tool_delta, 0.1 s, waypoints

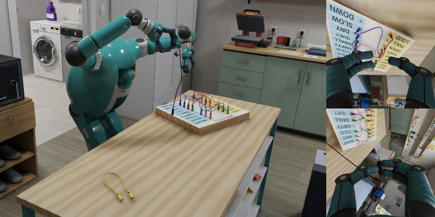R 64 266 1549, 77 53 35, 36 -82 45, 5, tips 0 -13 130, 12 10 131, -12 10 131. L 187 480 1894, 22 97 -12, 50 -1 87, 29, tips 0 24 130, 12 -23 130, -12 -23 130. Base. Camera 705, 2 35 94, 100 -6 0

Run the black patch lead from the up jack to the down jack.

R501500501501500500495t500516487i500488494m500487492 L500499500500501501499t500500500i500500500m500500500 B500500500
